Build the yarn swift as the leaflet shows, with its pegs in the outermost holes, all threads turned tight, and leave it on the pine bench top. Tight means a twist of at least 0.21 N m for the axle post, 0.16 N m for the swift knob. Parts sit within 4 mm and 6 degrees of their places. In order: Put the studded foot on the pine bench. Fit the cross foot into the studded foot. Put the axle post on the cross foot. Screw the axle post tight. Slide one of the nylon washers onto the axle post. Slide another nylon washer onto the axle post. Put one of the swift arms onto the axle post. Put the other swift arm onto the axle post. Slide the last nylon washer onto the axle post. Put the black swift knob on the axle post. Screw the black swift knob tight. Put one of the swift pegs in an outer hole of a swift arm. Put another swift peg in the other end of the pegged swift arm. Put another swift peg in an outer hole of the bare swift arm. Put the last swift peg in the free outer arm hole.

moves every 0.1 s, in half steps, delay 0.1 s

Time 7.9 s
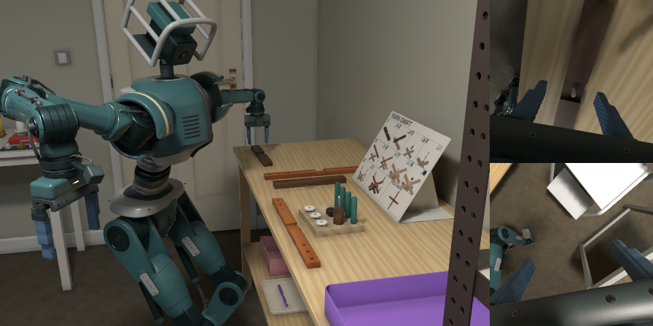C517 R420600451500600501464501407110e377545513 L510653790500600499598500520068e448590748

hold
hold
hold
L505508497500500500488
L509516495500502500500
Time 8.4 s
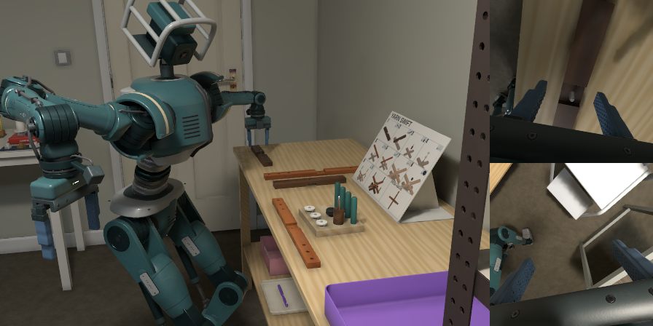C517 R420600451500600501465501407110e377545513 L511654790500600500598500520068e449591748

L511528494
L508536494500502500500
L505540497
L502540499
